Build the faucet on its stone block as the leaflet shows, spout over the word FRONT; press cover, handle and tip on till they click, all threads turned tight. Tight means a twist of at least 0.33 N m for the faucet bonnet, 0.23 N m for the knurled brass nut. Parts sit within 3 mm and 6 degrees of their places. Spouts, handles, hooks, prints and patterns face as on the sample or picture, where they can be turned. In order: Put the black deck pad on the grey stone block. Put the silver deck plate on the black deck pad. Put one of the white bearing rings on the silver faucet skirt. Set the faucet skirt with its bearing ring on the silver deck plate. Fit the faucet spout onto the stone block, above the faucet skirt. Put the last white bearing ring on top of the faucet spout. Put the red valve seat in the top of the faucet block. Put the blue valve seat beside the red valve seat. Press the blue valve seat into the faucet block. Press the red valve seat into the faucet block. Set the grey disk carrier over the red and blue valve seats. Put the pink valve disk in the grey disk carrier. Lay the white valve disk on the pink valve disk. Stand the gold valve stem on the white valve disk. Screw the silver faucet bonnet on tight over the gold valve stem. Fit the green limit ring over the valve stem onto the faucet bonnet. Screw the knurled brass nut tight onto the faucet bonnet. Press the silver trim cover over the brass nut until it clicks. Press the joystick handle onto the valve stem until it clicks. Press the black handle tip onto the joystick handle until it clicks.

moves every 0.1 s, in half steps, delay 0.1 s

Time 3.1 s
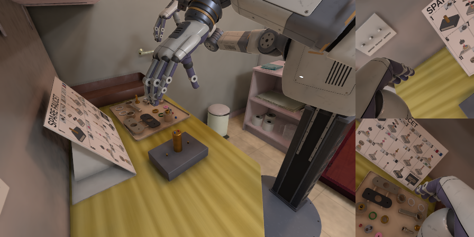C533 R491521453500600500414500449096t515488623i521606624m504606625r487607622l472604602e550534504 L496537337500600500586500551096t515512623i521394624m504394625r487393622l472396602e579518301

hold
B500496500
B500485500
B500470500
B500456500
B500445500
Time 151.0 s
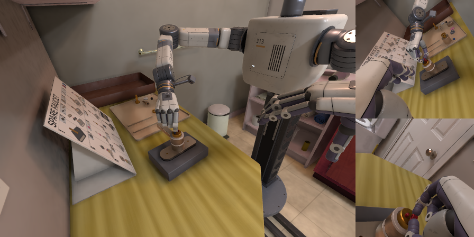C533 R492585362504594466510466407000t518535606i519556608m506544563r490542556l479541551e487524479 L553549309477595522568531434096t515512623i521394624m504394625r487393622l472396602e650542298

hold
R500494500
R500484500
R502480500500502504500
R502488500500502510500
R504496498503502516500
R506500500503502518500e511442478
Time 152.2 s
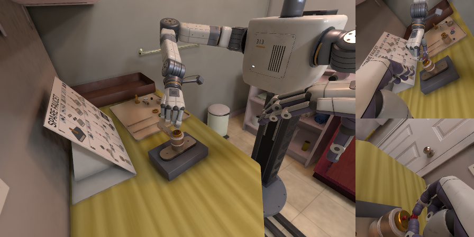C533 R493582362482593468514470405000t518535606i519556608m506545562r490542556l478541551e488518478 L553549309477595522568531434096t515512623i521394624m504394625r487393622l472396602e650542298

R506498498502508542500
R506498496502506542500
R506500498502506542500
R506500498502506542500
R506500498502506544500
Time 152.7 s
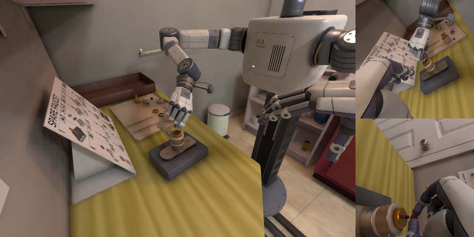C533 R493582362447580472517478404000t518535606i519556608m506545562r490542556l478541551e487528474 L553549309478595522568531434096t515512623i521394624m504394625r487393622l472396602e650542298

R506502498504506544500
R506502500504506542500
R506502500504506542500e504508456
R506502500504508542500
R508502498504508542500
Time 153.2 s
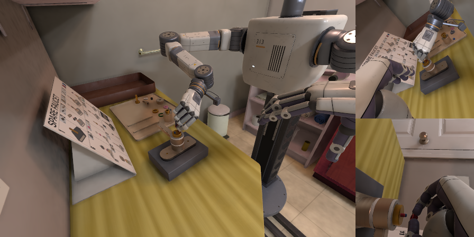C533 R493581362421558477518487403000t518535606i519556608m506545562r490542556l478541551e488531465 L553549309478595522568531434096t515512623i521394624m504394625r487393622l472396602e650542298

R506504498504506542500
R506504498502506542500e510512452
R504504500502506542500
R506504500502506540500
R502504500503506528500
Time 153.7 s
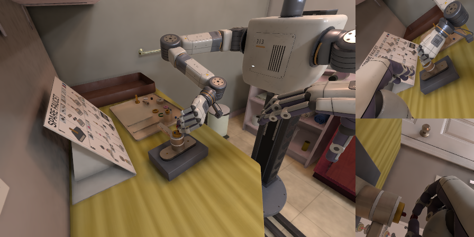C533 R493580362407531482516494402000t518535606i519556608m506545562r490542556l478541551e490533456 L553549309478595522568531434096t515512623i521394624m504394625r487393622l472396602e650542298

R502508500
R500506500500502504500
R500504500
hold
hold
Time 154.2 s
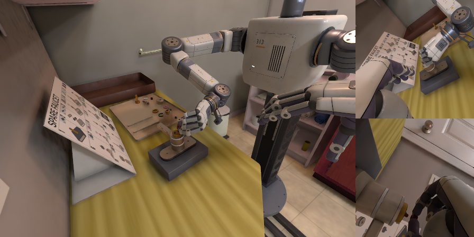C533 R494581362403519485514497401000t518535606i519556608m506545562r490542556l478541551e491536452 L553549309477595522568531434096t515512623i521394624m504394625r487393622l472396602e650542298

hold
R498504500504500502500
R498508500
R498508500504500502500
R500504500
hold
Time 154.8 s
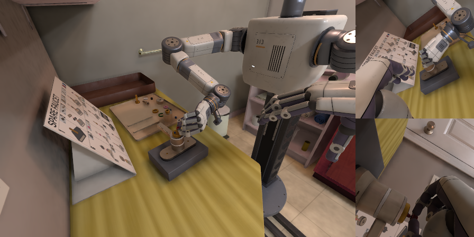C533 R493582362403518486514499401000t518535606i519556608m506545562r490542556l478541551e491536451 L553549309478595522568531434096t515512623i521394624m504394625r487393622l472396602e650542298

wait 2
R502500500502500500500
hold
R500502500
R500504500
R500506500
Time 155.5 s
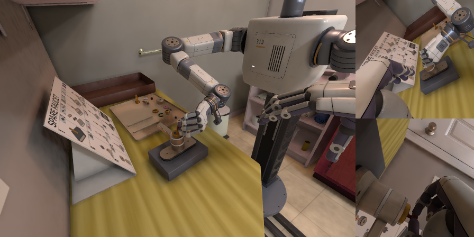C533 R494582362403518486514500401000t518535606i519556608m506545562r490542556l478541551e491536451 L553549309478595522568531434096t515512623i521394624m504394625r487393622l472396602e650542298

hold
R500504500
R500504500
hold
R500500500
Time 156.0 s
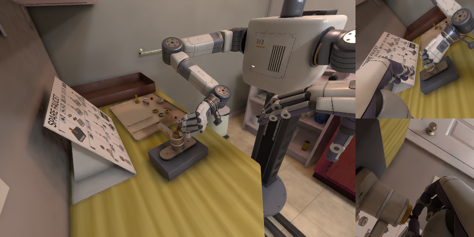C533 R494583362403518486514500401000t517535606i519556608m506545562r490542556l478541551e491536451 L553549309477595522568531434096t515512623i521394624m504394625r487393622l472396602e650542298

Rt501503499i501495497r500501499
hold
hold
hold
hold
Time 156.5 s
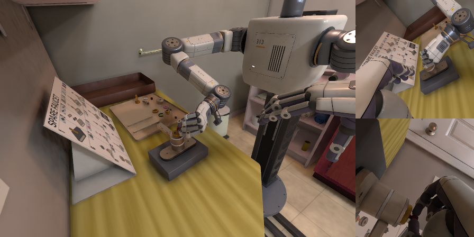C533 R494583362403518486514500401000t518535606i519556607m506545562r490543556l478542551e491536451 L553549309478595522568531434096t515512623i521394624m504394625r487393622l472396602e650542298

R500502500
R500504500t500506498i501494497
Ri501494496
R500506500t501507497i501493496
hold
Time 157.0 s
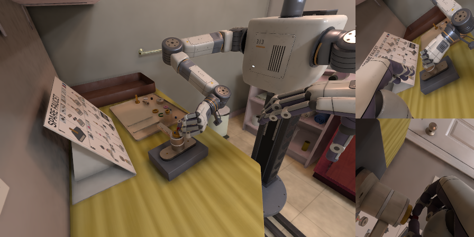C533 R494583362403518486514500401000t517535606i519556608m506545562r490543556l478542551e491536451 L553549309477595522568531434096t515512623i521394624m504394625r487393622l472396602e650542298

hold
R498504500
hold
hold
R498504500
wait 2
Rt501503499i501496498
R498502500t499500500i500499500
Rt500498500i500502500
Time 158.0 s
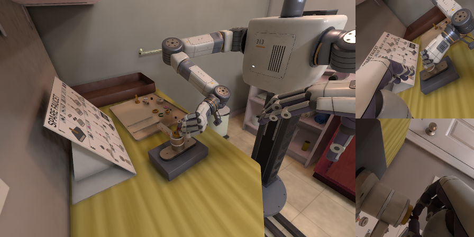C533 R494583362403518486514500401000t517535606i519556608m506545562r490543556l478542551e491537451 L553549309477595522568531434096t515512623i521394624m504394625r487393622l472396602e650542298

R498500500t500495501i499505500
Rt500495500i499505500
Rt500497500i499505500m500500502r500499501l500499501
Rm500499506r500497503l501498503
Rt501500500m500498507r500498506l500498505
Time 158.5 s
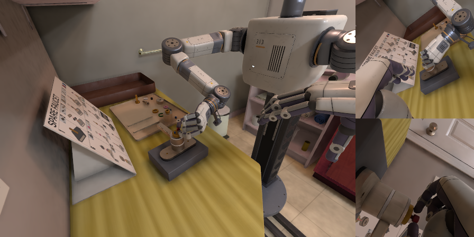C533 R493583362403518486514500401009t517530606i518563608m506544565r490541557l478540552e491537451 L553549309478595522568531434096t515512623i521394624m504394625r487393622l472396602e650542298

Rm500499507l500499503
Rm500500506r500500503l500500502
Rr500500502l501500502
R500496500t500498500i500502500r500500502
R502490500r500500502l500500502
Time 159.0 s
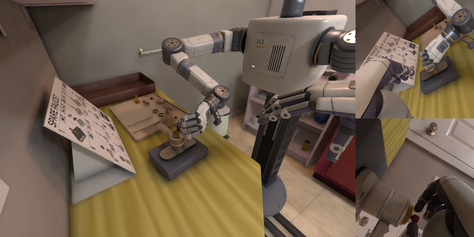C533 R493583362403518486514500401008t518530606i518563608m506543573r490540563l479539557e491537451 L553549309477595522568531434096t515512623i521394624m504394625r487393622l472396602e650542298

R500480500i500502500r500500502l500500502
R500472502500498498500r500500502
R500470502502496488500r500500502l501500501
R500474502503494476500
R498480500505492464500l500500501e490466542 Le500498500
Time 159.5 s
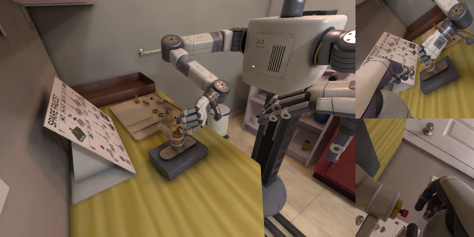C533 R493578362404523485516500401011t518528606i518566608m506543574r490540566l479539559e490534453 L553549309477595522568531434096t515512623i521394624m504394625r487393622l472396602e650542298

R496484502504490460500e492464544
R496484502504490458500
R496486504506490458500
R496490506508490460500
R496494508508490460500
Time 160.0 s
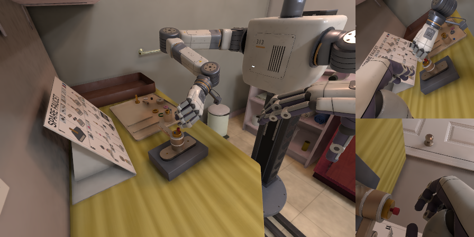C533 R493576363420556479524498403011t518528606i518566608m506543574r490540566l478539560e488525466 L553549309477595522568531434096t515512623i521394624m504394625r487393622l472396602e650542298

R496500508508490460500
R494502508508490458500
R494504506508490460500e503466528
R494502506510490460500
R496504506512490459500
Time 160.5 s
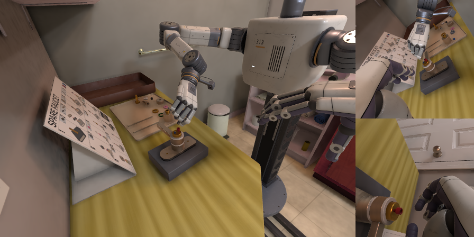C533 R493577364441578478530496405011t518528606i518566608m506543574r490540566l478539560e488520473 L553549309477595522568531434096t515512623i521394624m504394625r487393622l472396602e650542298

R496504506512490459500
R494506506512490459500
R492506504512490459500
R494506504514490459500
R496506502514490459500
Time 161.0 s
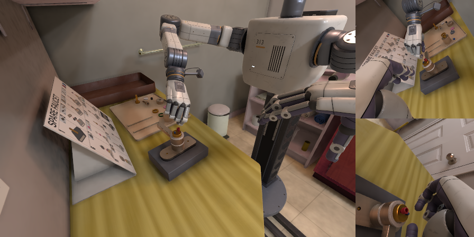C533 R493578366475595484537494407011t518528606i518566608m506543574r490540566l478539560e489515474 L553549309477595522568531434096t515512623i521394624m504394625r487393622l472396602e650542298

R496508502514490459500
R496510500514490461500
R498512500514490463500
R498514498513492469500
R498512498509494478500
